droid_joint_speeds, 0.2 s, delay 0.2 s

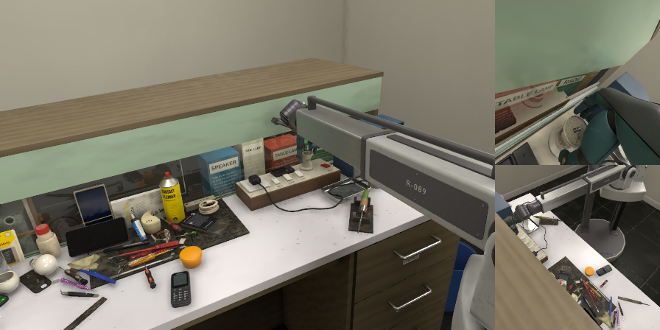R joints 52 86 310 -35 -66 71, 518 -742 107, 5 -6 -100, -38 -92 4, 63, tips 15 7 122, 24 85 123, 6 86 123, -8 31 74, -18 32 66. Torso joints 615. Camera 278 444 653, 34 -84 -43, -94 -34 -8

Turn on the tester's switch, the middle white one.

[0.00, 0.01, -0.001, 0.00, -0.01, -0.01, 0.32, 0.000, 0.000, 0.000, 0.000, 0.000, 0.000, 0.000, 0.000, 0.000, 0.000, 0.000, 0.000, 0.004, -0.001, 0.008, 0.000]
